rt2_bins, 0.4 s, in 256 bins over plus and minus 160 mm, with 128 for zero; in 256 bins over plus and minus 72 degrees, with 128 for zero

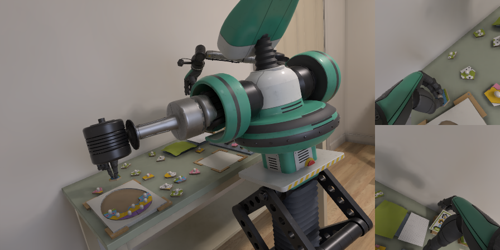R 604 -47 1122, 0 0 -100, 100 0 0, 96, tips 15 -12 123, 21 106 124, 4 106 125, -13 107 122, -28 104 102. L 481 452 909, -1 0 -100, -99 -14 1, 5, tips 15 -36 124, 24 -56 125, 6 -56 126, -10 -41 62, -21 -40 56. Base. Camera -553 618 1354, 85 -44 -28, -50 -85 -17

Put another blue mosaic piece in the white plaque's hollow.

0 128 128 128 128 128 128 0 128 128 128 128 128 128 128 128 128 128 128 128 128 128 128 63 139 134 128 127 192 255 128 128 128 128 128 128 128 128 128 128 128 128 128 128 128 128 128 128
